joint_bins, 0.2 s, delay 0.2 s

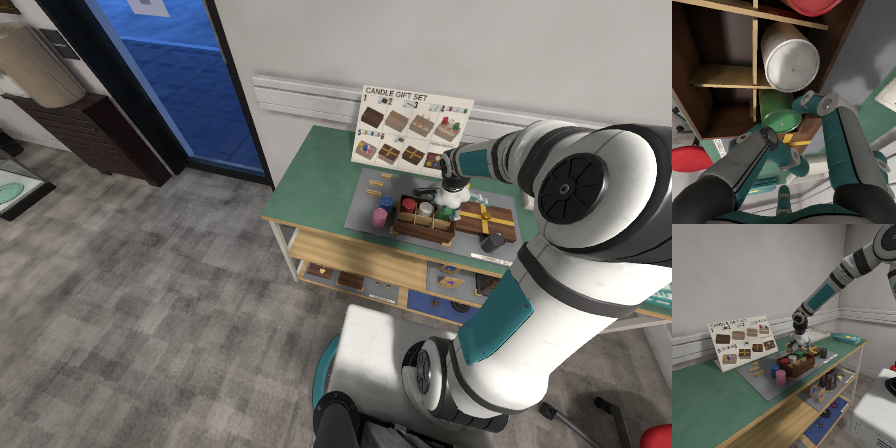R joints -4 14 117 -25 38 68, 572 -31 88, 23 -25 -94, 66 -67 34, 158, tips 0 29 107, 28 -10 147, 69 96 129, -69 95 129, -29 -9 148. Torso joints 563. Base. Camera 10 206 697, 54 15 -83, 27 -96 0

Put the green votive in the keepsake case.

128 127 130 127 126 129 255 128 128 128 128 128 128 128 128 128 128 128 128 128 128 128 128 128 128 128
